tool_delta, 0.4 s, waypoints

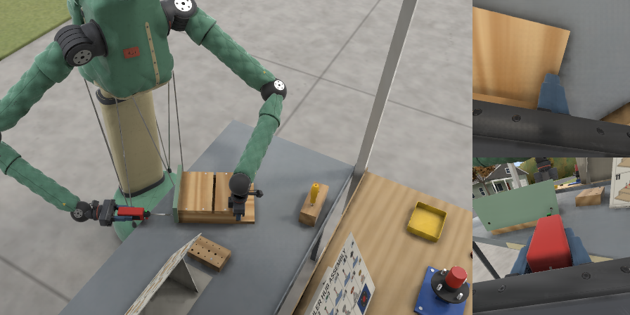R -418 1566 1217, 100 2 -2, -2 0 -100, 42. L 37 1575 1212, -1 100 0, -2 0 -100, 0. Base. Camera 1612, 1 71 71, 100 -2 0

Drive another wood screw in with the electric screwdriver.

R501498514501501500490 L493501500500500501500 B500500500
